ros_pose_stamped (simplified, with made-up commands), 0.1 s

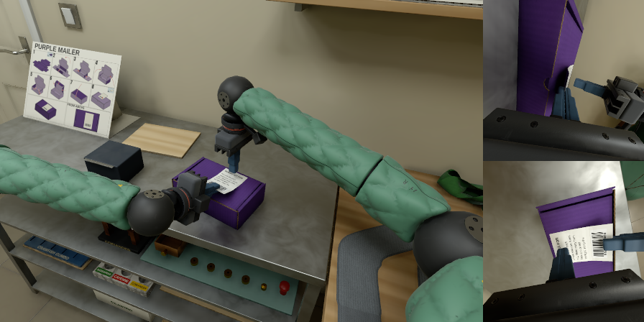R 834 84 98, 0 0 -100, -98 22 0, 0. L 750 104 84, 92 -21 -34, 34 -7 94, 0. Base. Camera 242 -136 563, 78 26 -57, 35 -94 5
right_pose: {position: {x: 0.8344, y: 0.0842, z: 0.0978}, orientation: {x: -0.625, y: 0.781, z: 0.001, w: 0.000}}
right_gripper: {position: 0.0000}
left_pose: {position: {x: 0.7499, y: 0.1045, z: 0.0840}, orientation: {x: 0.640, y: 0.512, z: 0.356, w: 0.449}}
left_gripper: {position: 0.0000}
base: {forward: 0.0000, left: 0.0000, turn_left: 0.000}

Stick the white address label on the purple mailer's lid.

right_pose: {position: {x: 0.8350, y: 0.0835, z: 0.0840}, orientation: {x: -0.625, y: 0.780, z: 0.001, w: 0.001}}
right_gripper: {position: 0.0004}
left_pose: {position: {x: 0.7502, y: 0.1038, z: 0.0845}, orientation: {x: 0.640, y: 0.512, z: 0.356, w: 0.449}}
base: {forward: 0.0000, left: 0.0001, turn_left: 0.001}
